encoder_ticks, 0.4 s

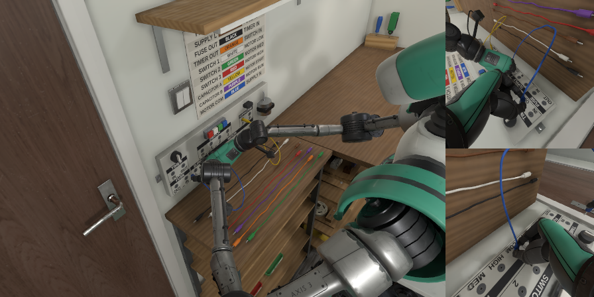R joints 55 13 -57 79 28 -53 -68, 646 27 114, 85 -19 -49, -3 91 -41, 0, tips 13 37 126, 16 59 127, 6 45 63, -10 43 56, -22 42 51. L joints 48 59 -46 115 57 -51 -68, 567 197 192, 82 20 -54, -2 94 33, 1, tips 13 -36 124, 16 -58 125, 7 -45 66, -10 -42 59, -22 -41 54. Torso joints 283. Base. Camera 25 596 831, 56 -54 -63, -74 -66 -9
2672,2198,1398,2947,2371,1448,1274,0,13,37,126,16,59,127,6,45,63,-10,43,56,-22,42,51,2595,2722,1523,3353,2696,1472,1270,1,13,-36,124,16,-58,125,7,-45,66,-10,-42,59,-22,-41,54,283,0,0,2048

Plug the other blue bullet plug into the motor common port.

2638,2236,1403,3077,2326,1377,1342,6,14,32,125,16,63,126,6,45,64,-10,43,57,-21,42,52,2595,2723,1523,3353,2697,1473,1270,0,14,-41,122,16,-54,124,7,-45,65,-10,-42,59,-21,-41,53,283,0,0,2048
